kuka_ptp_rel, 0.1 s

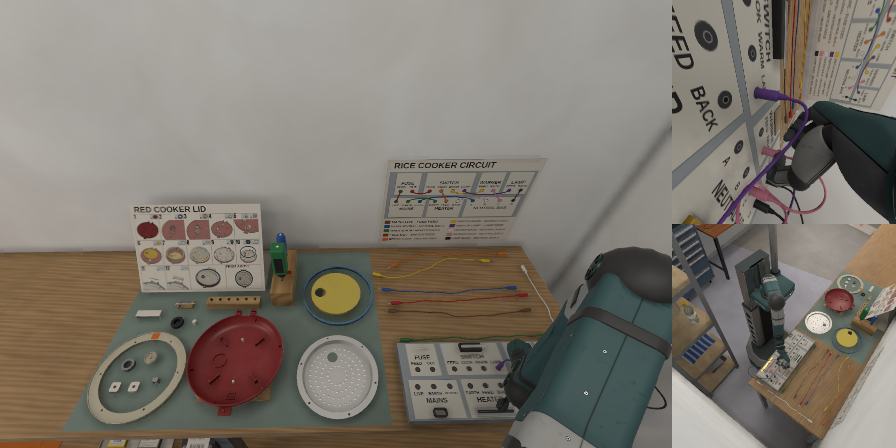R joints 35 57 128 -64 -63, 450 -304 58, 13 -75 -64, 98 18 0, 12, tips 17 28 106, 17 66 108, 6 43 74. Torso joints 724. Base. Camera 24 182 883, 74 8 -66, 10 -99 0

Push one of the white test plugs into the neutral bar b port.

PTP_REL {A1 -0.14, A2 -3.59, A3 1.79, A4 1.82, A5 0.00}
GRIP(12.1)
